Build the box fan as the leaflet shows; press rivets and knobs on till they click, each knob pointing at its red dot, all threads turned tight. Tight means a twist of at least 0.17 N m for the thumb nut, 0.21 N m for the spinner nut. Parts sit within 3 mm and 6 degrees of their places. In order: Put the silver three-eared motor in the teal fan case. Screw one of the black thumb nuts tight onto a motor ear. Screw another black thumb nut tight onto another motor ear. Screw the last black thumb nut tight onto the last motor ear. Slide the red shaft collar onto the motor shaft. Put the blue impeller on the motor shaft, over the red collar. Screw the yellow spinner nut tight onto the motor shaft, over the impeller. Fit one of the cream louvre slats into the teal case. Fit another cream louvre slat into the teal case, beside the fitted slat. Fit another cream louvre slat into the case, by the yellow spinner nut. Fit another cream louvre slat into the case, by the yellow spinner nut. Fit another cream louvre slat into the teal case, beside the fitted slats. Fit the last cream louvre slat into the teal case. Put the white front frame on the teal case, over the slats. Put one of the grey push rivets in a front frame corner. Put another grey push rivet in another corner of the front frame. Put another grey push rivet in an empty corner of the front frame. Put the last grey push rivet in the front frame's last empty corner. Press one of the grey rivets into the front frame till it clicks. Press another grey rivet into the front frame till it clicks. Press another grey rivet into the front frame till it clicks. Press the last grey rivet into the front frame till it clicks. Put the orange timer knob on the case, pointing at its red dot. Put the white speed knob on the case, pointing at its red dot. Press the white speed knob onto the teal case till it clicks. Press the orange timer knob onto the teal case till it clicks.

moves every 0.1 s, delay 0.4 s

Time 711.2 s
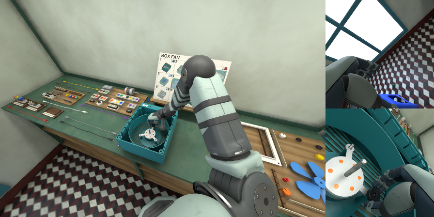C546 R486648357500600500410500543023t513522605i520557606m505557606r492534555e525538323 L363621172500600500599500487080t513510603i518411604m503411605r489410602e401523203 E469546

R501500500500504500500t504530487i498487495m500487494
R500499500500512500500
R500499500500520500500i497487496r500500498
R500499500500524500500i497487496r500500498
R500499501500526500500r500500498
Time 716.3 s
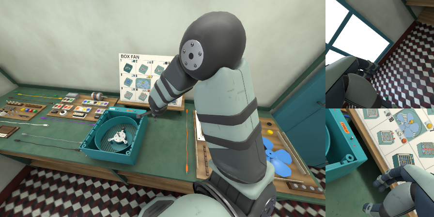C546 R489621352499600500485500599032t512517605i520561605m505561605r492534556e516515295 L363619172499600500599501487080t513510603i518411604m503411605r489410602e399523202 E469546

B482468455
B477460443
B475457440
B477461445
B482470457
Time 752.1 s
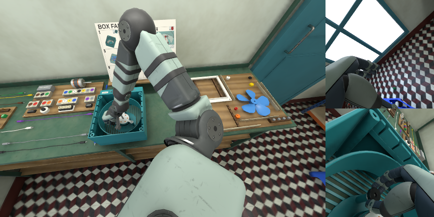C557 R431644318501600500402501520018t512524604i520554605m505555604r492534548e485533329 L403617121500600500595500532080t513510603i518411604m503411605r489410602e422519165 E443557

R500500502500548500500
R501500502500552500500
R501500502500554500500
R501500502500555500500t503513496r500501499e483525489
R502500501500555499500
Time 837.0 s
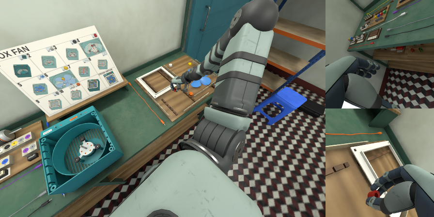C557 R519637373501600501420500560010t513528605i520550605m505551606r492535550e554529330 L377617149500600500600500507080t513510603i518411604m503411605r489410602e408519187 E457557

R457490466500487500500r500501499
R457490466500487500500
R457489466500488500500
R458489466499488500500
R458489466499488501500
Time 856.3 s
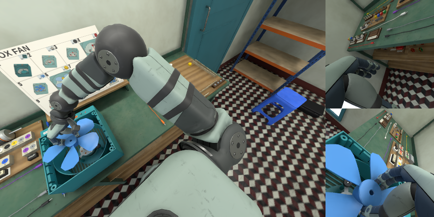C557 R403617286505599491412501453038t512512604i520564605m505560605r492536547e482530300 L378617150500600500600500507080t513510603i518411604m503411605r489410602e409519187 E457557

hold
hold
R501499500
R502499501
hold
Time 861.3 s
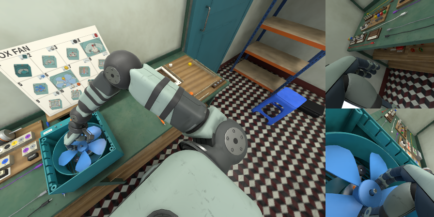C557 R403637287503600492412498453042t511510604i519567605m506563606r492537547e478545307 L378617149500600500600500507080t513510603i518411604m503411605r489410602e409519187 E457557

R525479530501509501500t501495500i501507500r500498506
R532491539501512501500t501497500i501503500r500499504
R534497543501513500500i500499500
R534497543501513500500i500498500
R533497542501513500500t500501500r500500501
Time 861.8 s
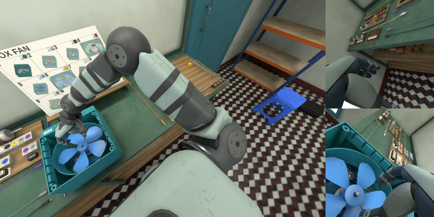C557 R406620291502600493410499457055t512505604i519574605m506571606r492535551e485532308 L378617150500600500600500507080t513510603i518411604m503411605r489410602e408519187 E457557

R532497539502513500500
R526498532502510500500
R519498523501507500500e516498509
R510499512500504500500
R504499504
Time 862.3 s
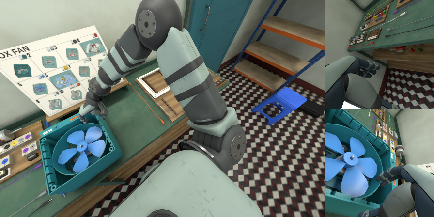C557 R423617313500600494402498480061t513502604i520576605m505576605r492534555e500524315 L377617149500600500600500507080t513510603i518411604m503411605r489410602e408519187 E457557

hold
hold
B500499501
B498492506
B496480516
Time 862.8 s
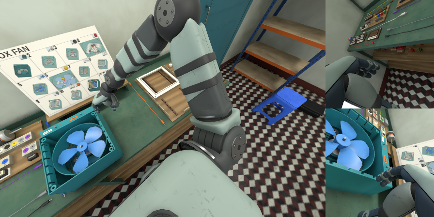C557 R431617323499600496400498491060t513503604i520576605m505576605r492534555e508522319 L377617149500600500600500507080t513510603i518411604m503411605r489410602e408519187 E457557

R504499501500500500500 B493466528
B491454538
B490445544
B489441547
B489442547
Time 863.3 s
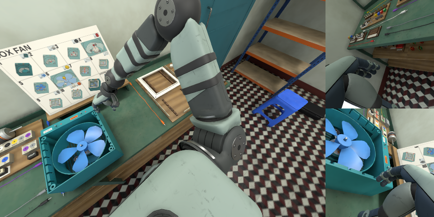C557 R432617324500600496400499491060t513503604i520576605m505576605r492534555e510522320 L378618150500600501600500507080t513510603i518411604m503411605r489410602e410519188 E457557

B490448543
R498500498 B492456536
B494467527
B497481516
hold
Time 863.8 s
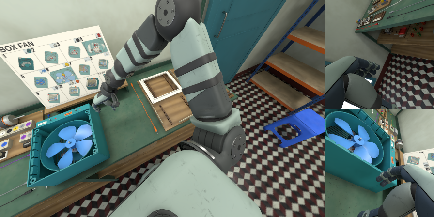C557 R431617324499600496400499491060t513503604i520576605m505576605r492534555e507522319 L377616149499600500600500507080t513510603i518411604m503411605r489410602e407519187 E457557

hold
hold
hold
hold
hold
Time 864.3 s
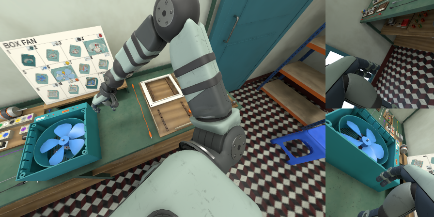C557 R431617323499600495400499491060t513503604i520576605m505576605r492534555e506522318 L377616149499600500600501507080t513510603i518411604m503411605r489410602e406519186 E457557

hold
hold
hold
hold
R514501509500504500500t500503500i500497500m500497500
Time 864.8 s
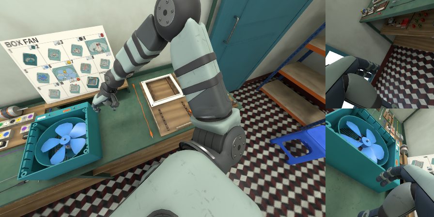C557 R431617323499600496400499491060t513503604i520576605m505576605r492534555e508522319 L378617149500600500600500507080t513510603i518411604m503411605r489410602e408519187 E457557

R528503518500508500500t500507500i500494500m500494500
R539505526500511501500t500510500i500491500m500491500
R545506530501513500500t500505500i500495500m500495500
R547507531501514500500t500504500i500495500m500495500
R547506531500515500500t500502500i500499500m500498500
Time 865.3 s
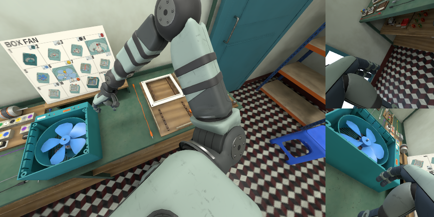C557 R434617325500600496400499493059t513503604i520575605m505576605r492534555e510521319 L378617149500600500600500507080t513510603i518411604m503411605r489410602e408519187 E457557

R547506532500515500500t501513498i500493499m500493498r500500499
R547507532501514499500t500501500i500498500m500498500r499500500
R547507532501514499500t500506499i500496499m500496499r500501500
R547506532500514500500t499496501i500501501m500501501r500500501
R547507531500515500500i500501500
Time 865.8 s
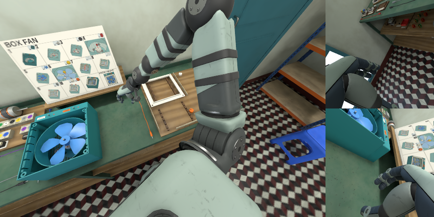C557 R456621340498600497402499518042t513512604i520567605m505567605r492534555e526520324 L377617149500600500600500507080t513510603i518411604m503411605r489410602e408519187 E457557

R547507531501515500500
R547506532501514499500
R547506532500514499500
R547506531500514500500e525509501
R547506531501514500500e524510501
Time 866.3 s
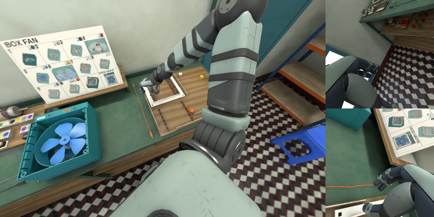C557 R481625358498600497410499544036t513516604i520564605m505564605r492534556e543522327 L377617149500600500600500507080t513510603i518411604m503411605r489410602e408519187 E457557

R547507531501515499500e519510501
R546507531500515499500e513510502
R545506531500514500500e504507504
R546506531501514500500e502508505
R546506530501514499500e508512505
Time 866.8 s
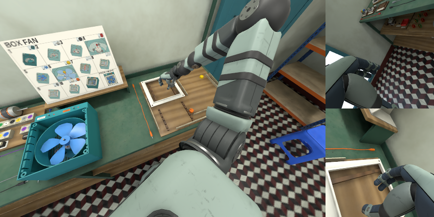C557 R506629375498600499425499566037t512514605i520565605m505564605r492534556e557526327 L377617149500600500600500507080t513510603i518411604m503411605r489410602e408519187 E457557

R546507530500515500500
R547506531500515500500
R547506531500514499500
R546506531501514499500
R545507530501514500500
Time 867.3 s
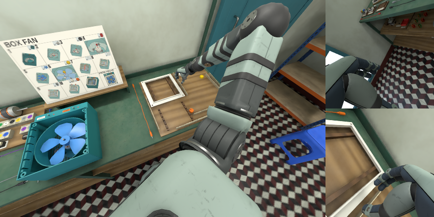C557 R531632392499600500446500584037t512514605i520565605m505564605r492534556e562531329 L377617149500600500600500507080t513510603i518411604m503411605r489410602e408519187 E457557

R545507530500514500500
R545506531500515499500
R544506530501514499500
R540507527501513500500
R528513518500509500500
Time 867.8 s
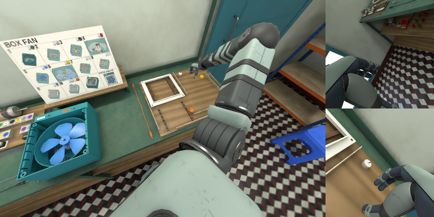C557 R557637410499600500471500596037t512514605i520565605m505564605r492534556e567542333 L377617149500600500600500507080t513510603i518411604m503411605r489410602e407519187 E457557

R514517508
R505512502501501499500
hold
R499498499501500500500
hold
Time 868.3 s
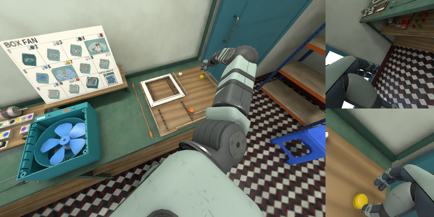C557 R578642424499600499494501600037t512514605i520565605m505564605r492534556e568561338 L377617149500600500600500507080t513510603i518411604m503411605r489410602e407519187 E457557

hold
hold
R499499498
R498499498
hold
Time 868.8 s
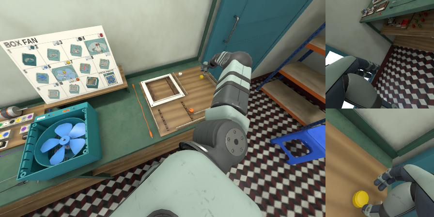C557 R579645425500600500495500600037t512514605i520565605m505564605r492534556e568564339 L377617149500600500600500507080t513510603i518411604m503411605r489410602e407519187 E457557

hold
hold
R500504497500501500500
R500510496
R500512496500501500500
R500512498
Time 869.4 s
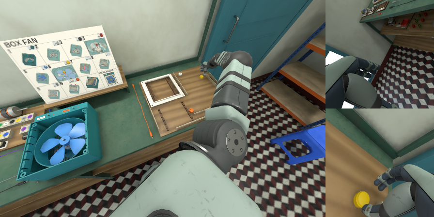C557 R579645425500600500495500600037t512514605i520565605m505564605r492534556e567564339 L377617149500600500600500507080t513510603i518411604m503411605r489410602e407519187 E457557

R500512499
R500512499
R500507499
hold
hold
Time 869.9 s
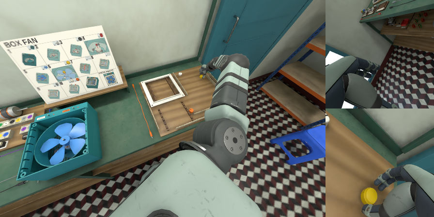C557 R579651424500600500497500600037t512514605i520565605m505564605r492534556e567567339 L377617149500600500600500507080t513510603i518411604m503411605r489410602e407519187 E457557

hold
Rt500504500i500497500m500496500
Rt500508500i500494500m500493500
R500499499500499500500t500511500i500491500m500490500
Rt500505500i500490501m500495500
Rt500500499i500496500m500500499
